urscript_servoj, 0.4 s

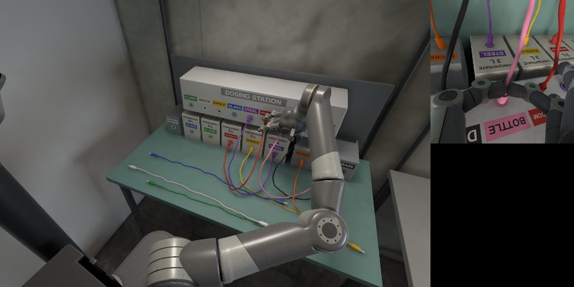R joints 54 87 119 81 -119 109 -103, 736 -70 1055, 37 35 -86, -19 93 30, 0, tips 0 -6 158, 30 94 176, 0 15 159, -30 94 177. Torso joints 675. Base. Camera -72 -213 1648, 65 40 -65, 50 -86 -2
servoj([0.9405, 1.5234, 2.0848, 1.4211, -2.0768, 1.9049, -1.7962])
rq_move(255)
set_thumb([0.000, -0.006, 0.158])
set_index([0.030, 0.094, 0.176])
set_middle([0.000, 0.015, 0.159])
set_ring([-0.030, 0.094, 0.177])
set_torso([0.675])
set_base([0.000, 0.000, 0.0000])

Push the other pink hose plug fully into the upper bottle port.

servoj([0.8920, 1.5116, 2.0643, 1.3494, -2.0805, 1.8778, -1.8085])
set_thumb([0.000, 0.011, 0.146])
set_index([0.030, 0.096, 0.176])
set_middle([0.000, -0.011, 0.142])
set_ring([-0.030, 0.095, 0.176])
set_base([0.000, 0.000, -0.0004])
